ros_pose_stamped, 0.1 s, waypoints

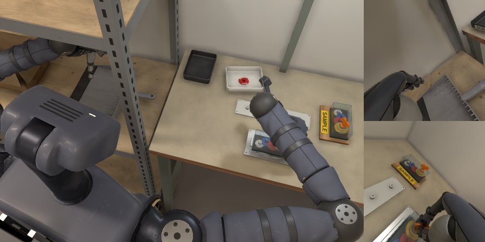R 512 -361 75, 1 0 -100, 43 -90 0, 1, tips 14 37 124, 23 50 125, 6 55 125, -10 42 56, -22 42 51. L 498 300 99, 0 0 -100, -98 -18 0, 96, tips 15 12 123, 21 -106 124, 4 -106 125, -13 -107 122, -28 -104 102. Camera -76 -306 982, 47 24 -85, 44 -90 0
right_pose: {position: {x: 0.5121, y: -0.3614, z: 0.0750}, orientation: {x: 0.975, y: 0.221, z: 0.006, w: 0.001}}
right_gripper: {position: 0.0009}
right_thumb: {thumb_x: 0.0144, thumb_y: 0.0367, thumb_z: 0.1237}
right_index: {index_x: 0.0227, index_y: 0.0498, index_z: 0.1254}
right_middle: {middle_x: 0.0060, middle_y: 0.0553, middle_z: 0.1250}
right_ring: {ring_x: -0.0101, ring_y: 0.0418, ring_z: 0.0564}
right_little: {little_x: -0.0218, little_y: 0.0415, little_z: 0.0513}
left_pose: {position: {x: 0.4981, y: 0.3002, z: 0.0989}, orientation: {x: 0.767, y: -0.642, z: 0.000, w: 0.001}}
left_gripper: {position: 0.0960}
left_thumb: {thumb_x: 0.0151, thumb_y: 0.0120, thumb_z: 0.1231}
left_index: {index_x: 0.0211, index_y: -0.1057, index_z: 0.1242}
left_middle: {middle_x: 0.0040, middle_y: -0.1062, middle_z: 0.1253}
left_ring: {ring_x: -0.0125, ring_y: -0.1069, ring_z: 0.1215}
left_little: {little_x: -0.0281, little_y: -0.1044, little_z: 0.1022}

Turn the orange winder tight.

right_pose: {position: {x: 0.5115, y: -0.3600, z: 0.0742}, orientation: {x: 0.983, y: 0.184, z: 0.000, w: 0.000}}
right_gripper: {position: 0.0000}
right_thumb: {thumb_x: 0.0174, thumb_y: 0.0496, thumb_z: 0.1190}
right_index: {index_x: 0.0223, index_y: 0.0470, index_z: 0.1242}
right_middle: {middle_x: 0.0061, middle_y: 0.0492, middle_z: 0.1226}
right_ring: {ring_x: -0.0095, ring_y: 0.0413, ring_z: 0.0565}
right_little: {little_x: -0.0212, little_y: 0.0408, little_z: 0.0518}
left_pose: {position: {x: 0.4981, y: 0.2996, z: 0.0997}, orientation: {x: 0.767, y: -0.642, z: 0.000, w: 0.001}}
